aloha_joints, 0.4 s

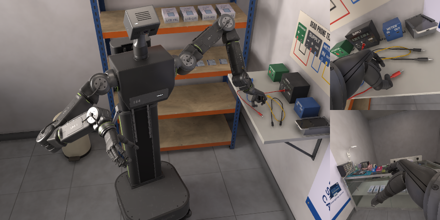R joints 31 57 -15 138 31 -67 98, 517 -205 296, 60 61 -52, 80 -52 30, 81, tips 13 -10 103, 18 89 104, 3 90 105, -11 90 102, -24 88 86. L joints 43 124 -92 129 26 -49 148, 227 584 46, 30 1 -95, 4 -100 0, 14, tips 14 -21 90, 14 -58 91, 5 -37 62, -9 -33 56, -18 -33 49. Torso joints 714. Base. Camera 1234 -362 1026, -74 29 -60, 39 92 -4
[0.750, 2.158, -1.599, 2.248, 0.458, -0.855, 2.577, 0.17, 0.014, -0.021, 0.090, 0.014, -0.058, 0.091, 0.005, -0.037, 0.062, -0.009, -0.033, 0.056, -0.018, -0.033, 0.049, 0.539, 0.995, -0.255, 2.402, 0.546, -1.161, 1.713, 1.00, 0.013, -0.010, 0.103, 0.018, 0.089, 0.104, 0.003, 0.090, 0.105, -0.011, 0.090, 0.102, -0.024, 0.088, 0.086, 0.714, 0.000, 0.000, 0.000]

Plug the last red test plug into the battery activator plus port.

[0.769, 2.042, -1.657, 2.185, 0.389, -0.892, 2.644, 0.17, 0.014, -0.020, 0.090, 0.014, -0.058, 0.091, 0.005, -0.037, 0.062, -0.009, -0.033, 0.056, -0.018, -0.033, 0.049, 0.539, 0.995, -0.255, 2.402, 0.546, -1.161, 1.714, 1.00, 0.013, -0.010, 0.103, 0.018, 0.089, 0.104, 0.003, 0.090, 0.105, -0.011, 0.090, 0.102, -0.024, 0.088, 0.086, 0.714, 0.000, 0.000, 0.000]
